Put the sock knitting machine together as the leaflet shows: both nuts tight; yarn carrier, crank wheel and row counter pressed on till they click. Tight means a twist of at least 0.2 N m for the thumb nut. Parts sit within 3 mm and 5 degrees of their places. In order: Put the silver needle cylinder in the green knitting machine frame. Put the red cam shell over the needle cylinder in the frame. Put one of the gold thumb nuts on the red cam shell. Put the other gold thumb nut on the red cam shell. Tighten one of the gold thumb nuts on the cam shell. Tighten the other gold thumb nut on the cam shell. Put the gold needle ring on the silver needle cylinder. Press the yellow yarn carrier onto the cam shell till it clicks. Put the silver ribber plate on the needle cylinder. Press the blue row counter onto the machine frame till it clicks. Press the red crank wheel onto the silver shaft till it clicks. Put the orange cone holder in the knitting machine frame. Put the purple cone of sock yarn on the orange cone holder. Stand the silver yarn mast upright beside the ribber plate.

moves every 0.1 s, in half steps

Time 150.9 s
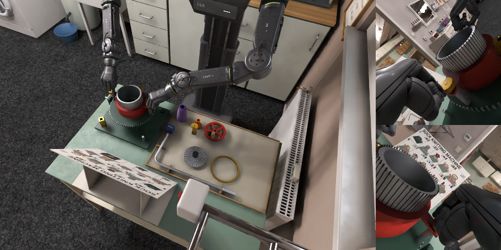C556 R418705435499594466495466406000t518537568i513550607m505537562r492534555l481532550e417634535 L464704413468594489590534527000t518463568i515462604m505464563r492466555l481467550e569641418

Ri500496499
Ri501492498 Li498491502
Ri501491498
Ri501496499
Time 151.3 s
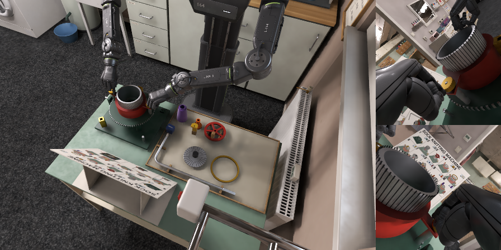C556 R418705435499594466495466406000t518537568i514545606m505537562r492534555l481532550e417634536 L465704413468594489590534528000t518463567i514460605m505464563r492466555l481467550e569642418

Ri501495499 L493496504
Ri501494498 L490494501501502501500
Ri501494498 L486494499i498491502
Ri500495498 L484494501
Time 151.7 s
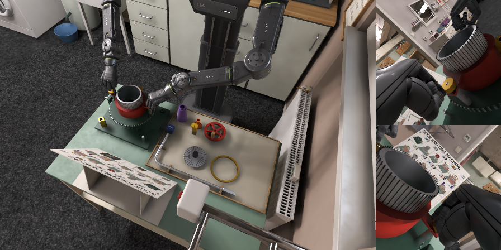C556 R418705435499594466495466406000t518537568i514542605m505537562r492534555l481532550e417634536 L464704413468594490590534527000t518463567i515461604m505464563r492466555l481467550e568641418

L483494502
Ri500497499 L483496505
L483496508i498491502
L483496511i498491502
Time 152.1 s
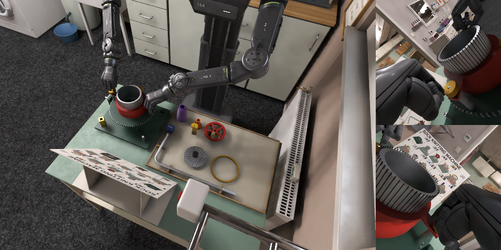C556 R418705435499594466495466406000t518537568i514540605m505537562r492534555l481532550e418634536 L461704412468594490590534527000t518463567i514458605m505464563r492466555l481467550e565641418

Ri501496499 L484496512
L487498515
Ri500497499 L490498512i499496501
L492498512i500501500
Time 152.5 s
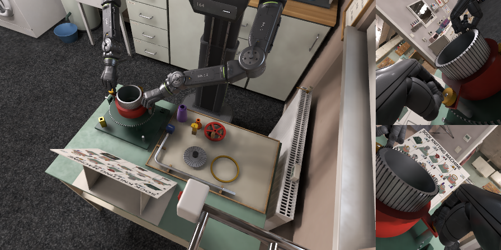C556 R418705435499594466495466406000t518537568i515540604m505537562r492534555l481532550e417634536 L459703414467594490590534527000t518463567i513453606m505464563r492466555l481467550e563641419

L495498513i501506498
L498500515i501507498
L501500516i501506498
R498498504 L504498516
